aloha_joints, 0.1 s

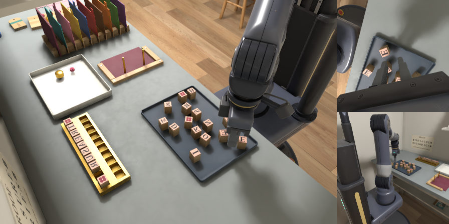R joints -32 7 101 0 72 -100, 337 174 851, 1 0 -100, 74 67 1, 26. Torso joints 284. Base. Camera 706 423 1390, -39 -55 -74, -82 58 0
[-0.559, 0.121, 1.755, -0.001, 1.260, -1.744, 0.24, 0.284, 0.000, 0.000, 0.000]

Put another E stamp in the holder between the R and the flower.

[-0.625, 0.087, 1.786, 0.004, 1.269, -1.740, 0.24, 0.284, 0.000, 0.000, 0.000]
